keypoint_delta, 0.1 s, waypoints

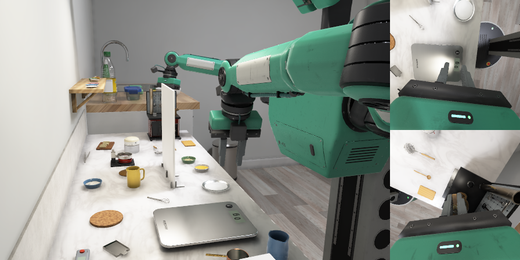R -138 236 1529, -16 97 -18, -76 0 65, 11. L 87 248 738, -4 97 25, 99 1 11, 30. Base. Camera 405, 0 23 97, 100 -1 0

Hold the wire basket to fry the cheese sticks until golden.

R499500500498501501505501495 L500500500 B500500500
